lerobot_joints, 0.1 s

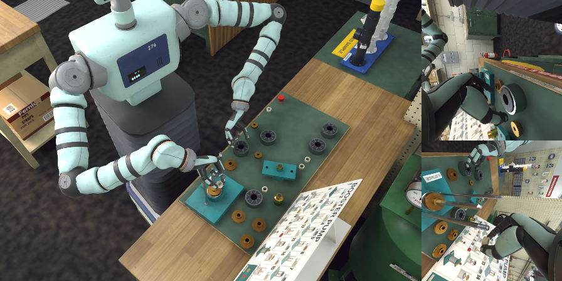R joints 50 41 -36 110 74 -71 -24, 532 -69 225, 67 1 -74, -1 100 0, 7, tips 13 24 104, 13 52 105, 6 37 58. L joints 46 73 -81 129 12 -25 10, 380 156 67, 66 -6 -74, 8 100 0, 33, tips 13 -8 105, 13 -71 105, 5 -37 62. Torso joints 300. Base. Camera 949 -385 1144, -48 35 -80, 64 76 -5
{"right_j1.pos": 50.0, "right_j2.pos": 41.1, "right_j3.pos": -35.8, "right_j4.pos": 110.2, "right_j5.pos": 74.2, "right_j6.pos": -70.9, "right_j7.pos": -24.3, "right_grip.pos": 9, "right_thumb_x.pos": 12.9, "right_thumb_y.pos": 24.4, "right_thumb_z.pos": 104.2, "right_index_x.pos": 12.9, "right_index_y.pos": 51.6, "right_index_z.pos": 105.5, "right_middle_x.pos": 5.5, "right_middle_y.pos": 36.7, "right_middle_z.pos": 58.1, "left_j1.pos": 45.8, "left_j2.pos": 73.0, "left_j3.pos": -80.5, "left_j4.pos": 129.2, "left_j5.pos": 12.0, "left_j6.pos": -25.2, "left_j7.pos": 10.0, "left_grip.pos": 41, "left_thumb_x.pos": 12.9, "left_thumb_y.pos": -7.8, "left_thumb_z.pos": 104.6, "left_index_x.pos": 12.8, "left_index_y.pos": -70.7, "left_index_z.pos": 105.5, "left_middle_x.pos": 5.2, "left_middle_y.pos": -36.6, "left_middle_z.pos": 62.5, "t1.pos": 299.7, "forward.pos": 0.0, "left.pos": 0.0, "turn_left.pos": 0.0}

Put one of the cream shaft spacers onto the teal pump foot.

{"right_j1.pos": 51.4, "right_j2.pos": 43.1, "right_j3.pos": -35.3, "right_j4.pos": 118.1, "right_j5.pos": 78.5, "right_j6.pos": -75.3, "right_j7.pos": -19.5, "right_grip.pos": 0, "right_thumb_x.pos": 13.9, "right_thumb_y.pos": 35.4, "right_thumb_z.pos": 101.2, "right_index_x.pos": 14.9, "right_index_y.pos": 40.6, "right_index_z.pos": 101.5, "right_middle_x.pos": 5.5, "right_middle_y.pos": 36.7, "right_middle_z.pos": 57.1, "left_j1.pos": 45.7, "left_j2.pos": 72.9, "left_j3.pos": -80.5, "left_j4.pos": 129.1, "left_j5.pos": 11.9, "left_j6.pos": -25.2, "left_j7.pos": 10.0, "left_grip.pos": 41, "left_thumb_x.pos": 12.2, "left_thumb_y.pos": -7.9, "left_thumb_z.pos": 104.6, "left_index_x.pos": 12.8, "left_index_y.pos": -70.8, "left_index_z.pos": 105.5, "left_middle_x.pos": 5.2, "left_middle_y.pos": -36.7, "left_middle_z.pos": 62.6, "t1.pos": 300.4, "forward.pos": 0.0, "left.pos": -0.1, "turn_left.pos": 0.0}
